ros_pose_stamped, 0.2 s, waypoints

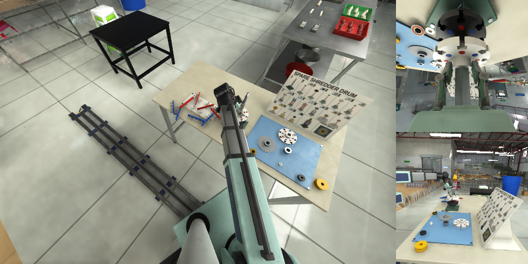R 480 525 136, 58 -22 -79, 36 93 0, 42. Base. Camera -10 226 783, 26 42 -87, 85 -53 0
pose: {position: {x: 0.4803, y: 0.5248, z: 0.1357}, orientation: {x: 0.173, y: 0.929, z: -0.058, w: 0.320}}
gripper: {position: 0.0419}
base: {forward: 0.0000, left: 0.0000, turn_left: 0.000}

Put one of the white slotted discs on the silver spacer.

pose: {position: {x: 0.4801, y: 0.5250, z: 0.1362}, orientation: {x: 0.173, y: 0.930, z: -0.058, w: 0.320}}
gripper: {position: 0.0517}
